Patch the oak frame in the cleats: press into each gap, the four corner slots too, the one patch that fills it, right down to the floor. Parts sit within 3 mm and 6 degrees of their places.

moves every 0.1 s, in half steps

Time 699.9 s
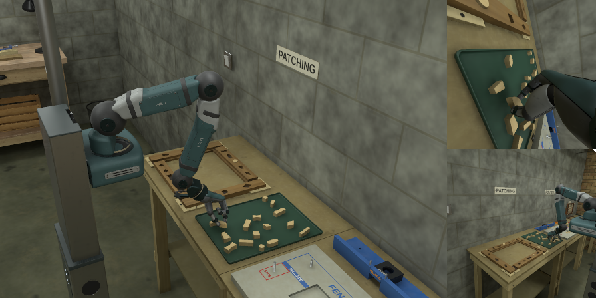C527 R500755604530588464576501565008t515530624i515563626m506544568e490622605

R511470522502496501500
R520472541502490501500
R528484558502486501500
R533494572502484501500
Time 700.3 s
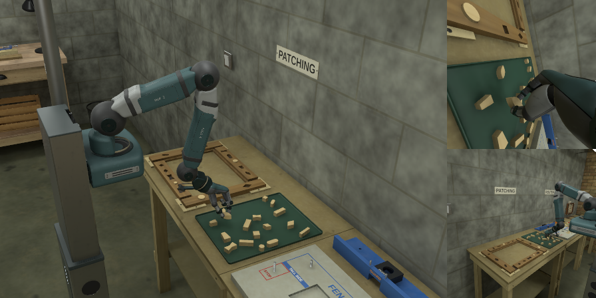C527 R505750613532589467571500571008t515530624i515563626m506544568e486615610

R531498578502484501500
R527500584502482501500
R523498586502482501500
R520498590503482502500
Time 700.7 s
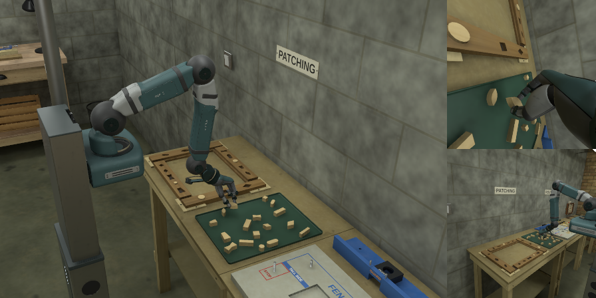C527 R510750628535589471563501578008t515530624i515563626m506544568e483613621

R516500592503482502500
R511500596503482502500
R506500597502482501500
R502498599502482501500
